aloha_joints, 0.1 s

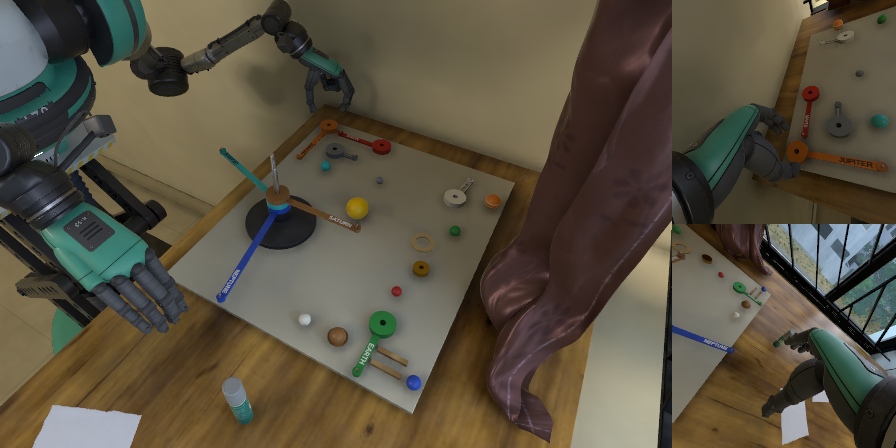R joints 54 37 -37 132 35 -109 54, 462 -119 172, 0 0 -100, 100 0 0, 96, tips 15 -12 123, 21 106 124, 4 106 125, -13 107 122, -28 104 102. L joints -13 28 48 127 41 -83 20, 367 501 71, 9 -13 -99, -83 -56 0, 54, tips 15 -12 125, 24 -81 125, 6 -81 125, -10 -40 66, -21 -39 60. Torso joints 189. Base. Camera 835 -269 641, -34 58 -74, 86 50 0
[-0.235, 0.497, 0.843, 2.216, 0.712, -1.456, 0.354, 0.57, 0.015, -0.012, 0.125, 0.024, -0.081, 0.125, 0.006, -0.081, 0.125, -0.010, -0.040, 0.066, -0.021, -0.039, 0.060, 0.941, 0.642, -0.652, 2.312, 0.606, -1.906, 0.945, 1.00, 0.015, -0.012, 0.123, 0.021, 0.106, 0.124, 0.004, 0.106, 0.125, -0.013, 0.107, 0.122, -0.028, 0.104, 0.102, 0.189, 0.000, 0.000, 0.000]

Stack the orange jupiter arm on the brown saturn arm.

[-0.237, 0.491, 0.837, 2.213, 0.706, -1.447, 0.351, 0.56, 0.016, -0.012, 0.125, 0.024, -0.081, 0.125, 0.006, -0.080, 0.125, -0.010, -0.040, 0.066, -0.022, -0.039, 0.060, 0.941, 0.642, -0.652, 2.312, 0.606, -1.906, 0.945, 1.00, 0.015, -0.012, 0.123, 0.021, 0.106, 0.124, 0.004, 0.106, 0.125, -0.013, 0.107, 0.122, -0.028, 0.104, 0.102, 0.189, 0.000, 0.000, 0.000]
